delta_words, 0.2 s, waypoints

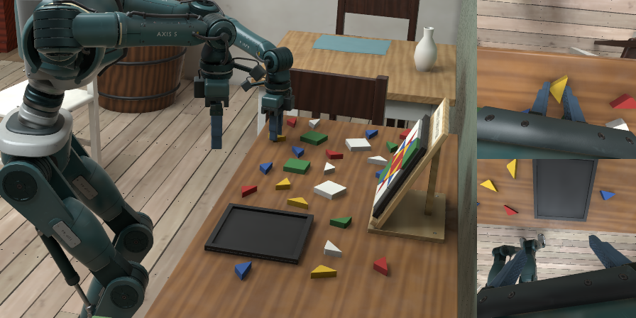R -32 598 1455, 0 100 0, 4 0 -100, 110. L 118 797 1929, 1 100 0, 40 0 92, 24. Base. Camera 818, 1 41 91, 100 -2 0

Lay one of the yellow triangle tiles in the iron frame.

R right 0 L up 8 close 5
